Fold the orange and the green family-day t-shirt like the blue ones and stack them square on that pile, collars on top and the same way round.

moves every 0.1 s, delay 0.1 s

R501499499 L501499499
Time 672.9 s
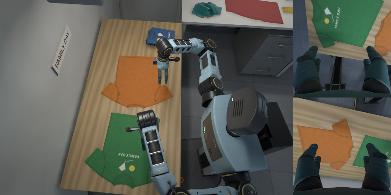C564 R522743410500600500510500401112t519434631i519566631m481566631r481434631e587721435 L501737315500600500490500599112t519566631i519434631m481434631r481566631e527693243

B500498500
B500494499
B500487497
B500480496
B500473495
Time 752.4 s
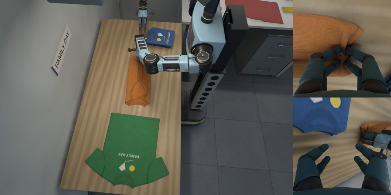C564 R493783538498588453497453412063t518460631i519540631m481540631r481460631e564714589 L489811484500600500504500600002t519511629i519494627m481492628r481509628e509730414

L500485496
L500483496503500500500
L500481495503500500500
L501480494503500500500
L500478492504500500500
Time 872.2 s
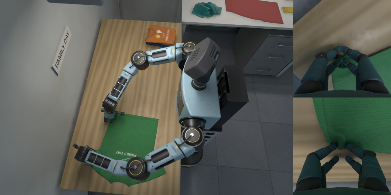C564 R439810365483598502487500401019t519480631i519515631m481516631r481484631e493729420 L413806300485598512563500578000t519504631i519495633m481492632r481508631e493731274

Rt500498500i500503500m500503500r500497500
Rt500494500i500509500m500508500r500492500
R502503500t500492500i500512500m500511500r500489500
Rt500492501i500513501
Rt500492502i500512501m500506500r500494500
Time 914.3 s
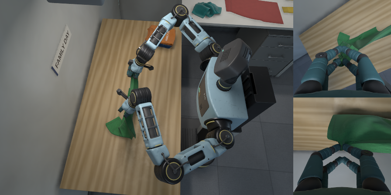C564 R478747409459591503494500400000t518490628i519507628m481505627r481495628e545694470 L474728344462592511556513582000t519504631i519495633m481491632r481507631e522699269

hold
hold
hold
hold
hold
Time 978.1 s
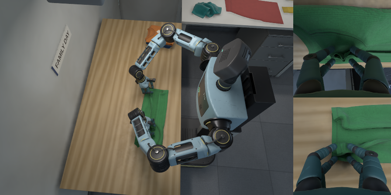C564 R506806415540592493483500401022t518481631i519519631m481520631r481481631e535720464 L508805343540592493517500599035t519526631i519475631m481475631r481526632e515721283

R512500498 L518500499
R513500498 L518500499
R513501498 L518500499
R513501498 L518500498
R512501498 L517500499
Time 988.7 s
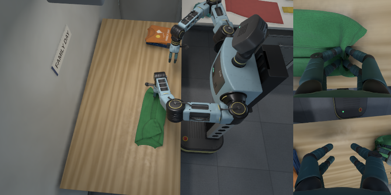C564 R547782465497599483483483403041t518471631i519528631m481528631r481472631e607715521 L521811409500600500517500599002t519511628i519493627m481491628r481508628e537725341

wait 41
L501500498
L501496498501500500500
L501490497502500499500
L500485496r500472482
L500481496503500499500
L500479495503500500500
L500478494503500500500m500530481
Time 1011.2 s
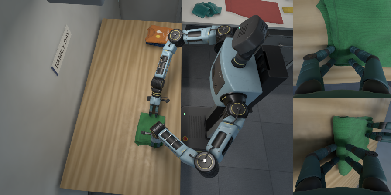C564 R512808369489575435487434426016t518481629i519514628m481514628r481486628e549736469 L516808326500600500517500599034t518525631i519475631m481475631r481525631e566720278

R501502499t500515494i500479490m500479490r500521490
R501502499t500521491i500472484m500471484r500529484
R500502499t500518492i500475485m500474485r500526485
Ri500478487
R501501499t500516493i500477486m500473483r500526484
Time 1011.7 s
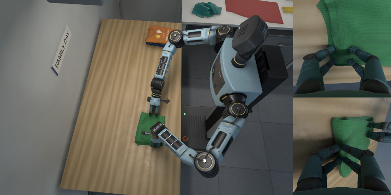C564 R512809368489575434487434426000t518489627i519505626m481508627r481492627e549737468 L516808326500600500517500599034t518525631i519475631m481475631r481525631e566720278

R501502499t500517492i500476485m500472482r500527482
R501502499t500518491r500528482
R501502499i500475484
R501501500m500471481
R501501501
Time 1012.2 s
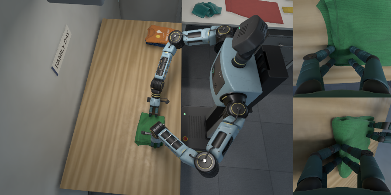C564 R512809368489575434487434426000t518489628i519505626m481508628r481493628e549738467 L516808326500600500517500599034t518525631i519475631m481475631r481525631e566720278

hold
Rt500519491
hold
Ri500475483
Rt500519490i500474483r500529481
Rm500470480
hold
Ri500474482
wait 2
L501495501
R501500500501500500500t500517492i500476485m500472483r500527483 L501491501
R501499500502500500500t500514494i500480489m500477487r500523487 L501486501
R501499499503500500500t500513494i500482490m500479488r500521488 L501484500
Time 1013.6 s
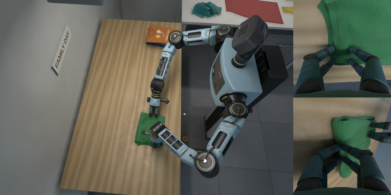C564 R512810368489575435487434426000t519489628i519505627m481508629r481492628e549738467 L516806326500600501517500599034t518525631i519475631m481475631r481525631e566720277

R501498498t500509497i500489495m500485493r500514493 L501482500
R501497498503500499500t500499501i500503501m500500499r500499500 L501482500
R501497497t500492502i500513503m500510502r500489502e496494493 L501481500
R501497497503500499500t500490502i500516503m500513502r500487502 L501481499
R500497497t500488502i500517503m500517503r500483503 L502482498
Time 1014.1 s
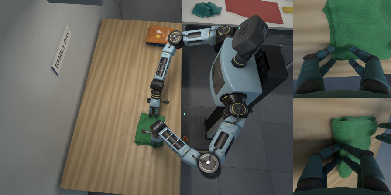C564 R512809367489577438487437424008t518486630i519511629m481512629r481488629e548736465 L516799326500600501517499599034t518525631i519475631m481475631r481525631e568718276

R500496497503500500500t500493501i500510502m500510502r500490502 L502483497501500500500
R500496497t500494500i500507501m500507501r500491501 L503484495502500499500
R501497497502500500500m500503500r500496500 L503484492503500499500
L504485488503500499500
R501498500501500500500t500501500i500499500m500499500r500501500 L505485485503500500500
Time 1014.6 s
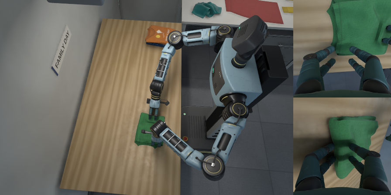C564 R511808366490580440487439422033t518475631i519524631m481525631r481475631e547734463 L516793324500600503517497598034t518525631i519475631m481475631r481525631e571716274

R501499501t500503500i500495499m500494499r500505499 L505485483503500500500
Rt500509498i500486496m500485496r500514496 L506486481503500499500
R501500501t500517494i500474490m500473490r500526490 L506487479503500499500
R501501502t500524490i500465482m500465482r500535482 L506488478503500499500
R502501502t500518493i500475487m500475487r500526487 L506488478
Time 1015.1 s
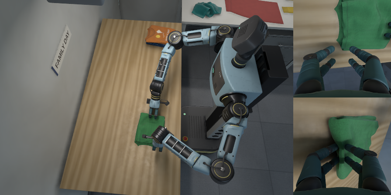C564 R511808366490580441487440421005t518487628i519508626m481509627r481490627e546734462 L518787316501600507517493598034t518525631i519475631m481475631r481525631e578715270

R502502503t500510497i500486494m500484492r500517493 L507488479503500499500
Rt500507498i500490496m500487494r500513495 L506489480503500500500
R501501503t500509497i500487494m500484493r500515493 L506489481503500499500
R501501503t500510497i500486494r500516493 L506490481503500499500
R501501503t500512495i500483491m500480490r500519490 L506491482503500499500
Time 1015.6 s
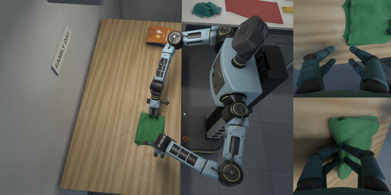C564 R512809366490580441487440421002t518488628i519507627m481509628r481490628e547734463 L520783308502599511517488598034t518525631i519475631m481475631r481525631e586715268

R502502503t500518491i500475485m500472483r500527484 L506491483503500500500
R502502503t500519490i500474483m500471482r500529482 L506492483503500500500
R502501503t500520490i500473483m500470481 L506492484503500500500
R501501503i500473482r500530481 L506493484503500499500
Rm500470480 L506494485
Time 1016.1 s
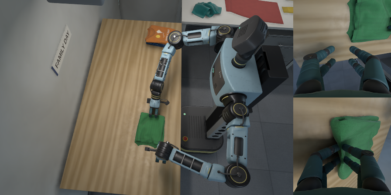C564 R512809367490580441487440421001t518489629i519507627m481509629r481491628e547735464 L522780301502599516517484597034t518525631i519475631m481475631r481525631e592715266

R501501502t501520489i500472481 L506494486502500499500
Rr500530480 L505495487502500500500
L505495488502500500500
L505496488502500500500
L505497490502500499500
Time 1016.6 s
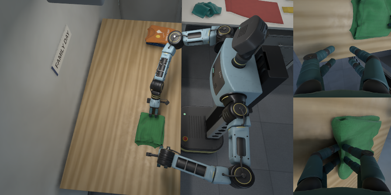C564 R512810368490580441487440421001t518489629i519507628m481509629r481491628e547735464 L524778295503598519517480597034t518525631i519475631m481475631r481525631e596715266

hold
L502498497
hold
hold
L501499501
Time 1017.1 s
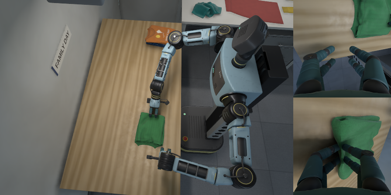C564 R512810368490580441487440421001t518489629i519507628m481509629r481491628e547735464 L525778293504598521517479596034t518525631i519475631m481475631r481525631e597715266

hold
hold
hold
L501499502
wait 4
R501495500
R501490500
R501485499499500500500
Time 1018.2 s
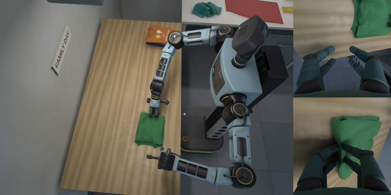C564 R512810367490580441487440421001t518489629i519507628m481509629r481491628e547735464 L525778293504598521517479596034t518525631i519475631m481475631r481525631e597715266

R501483499
R501482498
R500481497499500500500
R500479496
R500477495
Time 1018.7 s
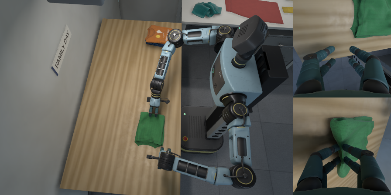C564 R512804367490579440487439422001t518489629i519507628m481509629r481491628e546732465 L525778293504598521517479596034t518525631i519475631m481475631r481525631e597715266

R500475493
R499474492e496486495
R500474490
R499473489
R500473488500500500500
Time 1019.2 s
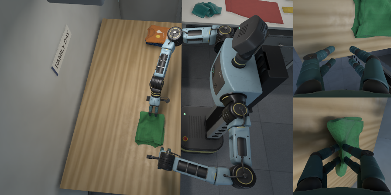C564 R511794364490579440487439422001t518489629i519507628m481509629r481491628e545727464 L525778293504598521517479596034t518525631i519475631m481475631r481525631e597715266

R499473487501500500500
R499474487502500500500
R498473486502500500500
R498473486502500500500
R498473486502500500500
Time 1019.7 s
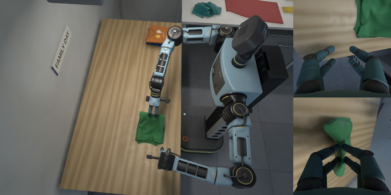C564 R510784358490580441487440421001t518489629i519507628m481509629r481491628e544722460 L525778293504598521517479596034t518525631i519475631m481475631r481525631e597715266

R499473486503500500500e497484481
R499473486503500499500e498484481
R499473486503500499500
R499473487503500499500
R500474489503500500500
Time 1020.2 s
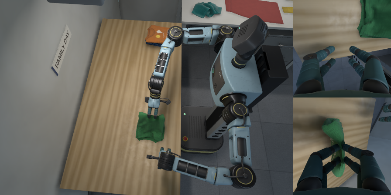C564 R509774352491583444486444419001t518489629i519507628m481509629r481491628e543717454 L525778293504598521517479596034t518525631i519475631m481475631r481525631e597715266

R500474491504501500500
R500475493504501500500
R500475494505500499500
R500475495505500499500
R500474496505500499500
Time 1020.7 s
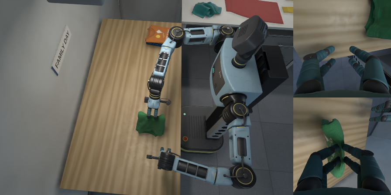C564 R508764348491586449485448416001t518489629i519507627m481509629r481491628e543711447 L525778293504598521517479596034t518525631i519475631m481475631r481525631e597715266

R501474498506500499500
R501474500506500499500
R502473502506500499500m500470480e504481486
R502474504506500499500
R502473506506500499500
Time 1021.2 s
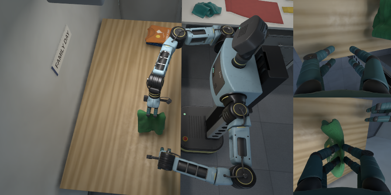C564 R508754347493589456485455412001t518489629i519507627m481509629r481490629e544706442 L525778293504598521517479596034t518525631i519475631m481475631r481525631e597715266

R502474507507500499500
R503474508507500499500m500470480
R503475509507500499500
R503476512506500499500
R504476514506500499500
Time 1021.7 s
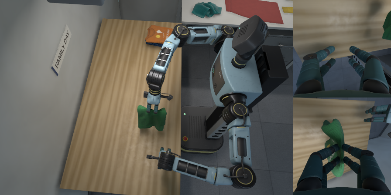C564 R509744350494593464484464408001t519489629i519507627m481508628r481490629e546699439 L525778293504598521517479596034t518525631i519475631m481475631r481525631e597715266

R504477517506500499500
R504478517506500499500
R503485513505500500500
R503491508
hold
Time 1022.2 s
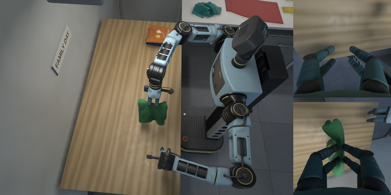C564 R510736356495596472484471406001t519489629i519506627m481508628r481490629e547694439 L525778293504598521517479596034t518525631i519475631m481475631r481525631e597715266

Rr500531479
hold
hold
hold
R501499501
